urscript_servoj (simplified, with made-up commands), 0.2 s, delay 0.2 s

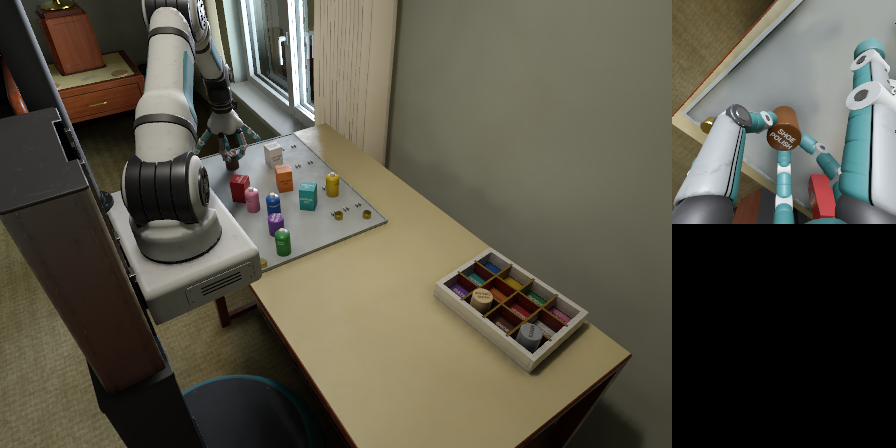R joints -61 51 82 0 47 156, 360 547 60, 0 0 -100, -8 -100 0, 37, tips 0 -26 146, 105 -34 136, 16 21 146, -15 21 146, -104 -34 136. Torso joints 718. Base. Camera -44 -661 799, 43 64 -64, 83 -55 0
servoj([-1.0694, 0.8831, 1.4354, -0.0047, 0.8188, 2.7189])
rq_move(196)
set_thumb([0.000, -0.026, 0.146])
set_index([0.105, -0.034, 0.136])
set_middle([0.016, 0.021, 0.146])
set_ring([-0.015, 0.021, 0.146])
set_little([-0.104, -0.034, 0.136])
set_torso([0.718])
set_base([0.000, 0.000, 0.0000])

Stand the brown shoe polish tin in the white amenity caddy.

servoj([-1.0677, 0.8485, 1.4479, -0.0047, 0.8410, 2.7172])
rq_move(221)
set_thumb([0.000, -0.013, 0.140])
set_index([0.097, -0.032, 0.142])
set_middle([0.009, 0.011, 0.141])
set_ring([-0.008, 0.011, 0.141])
set_little([-0.100, -0.032, 0.140])
